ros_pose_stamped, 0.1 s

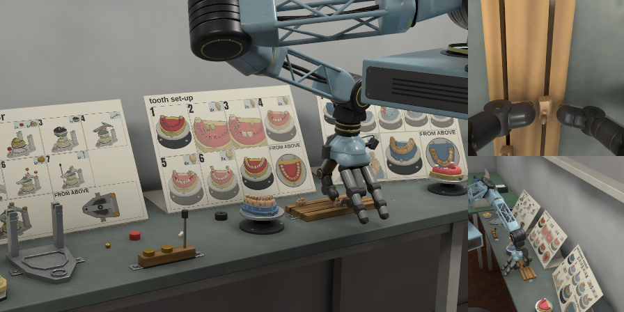R 445 -89 27, 9 -3 -100, -96 25 -10, 21, tips 0 -23 158, 30 124 157, 0 21 160, -30 125 157. Camera -631 1381 600, 68 -69 -25, -71 -70 1
pose: {position: {x: 0.4452, y: -0.0890, z: 0.0274}, orientation: {x: -0.613, y: 0.788, z: -0.040, w: 0.029}}
gripper: {position: 0.0209}
thumb: {thumb_x: 0.0000, thumb_y: -0.0231, thumb_z: 0.1579}
index: {index_x: 0.0303, index_y: 0.1244, index_z: 0.1571}
middle: {middle_x: 0.0000, middle_y: 0.0211, middle_z: 0.1597}
ring: {ring_x: -0.0303, ring_y: 0.1245, ring_z: 0.1572}

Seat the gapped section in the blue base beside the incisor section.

pose: {position: {x: 0.4450, y: -0.0890, z: 0.0246}, orientation: {x: -0.613, y: 0.788, z: -0.041, w: 0.029}}
gripper: {position: 0.0206}
thumb: {thumb_x: 0.0000, thumb_y: -0.0232, thumb_z: 0.1578}
index: {index_x: 0.0303, index_y: 0.1241, index_z: 0.1576}
middle: {middle_x: 0.0000, middle_y: 0.0213, middle_z: 0.1596}
ring: {ring_x: -0.0303, ring_y: 0.1245, ring_z: 0.1573}
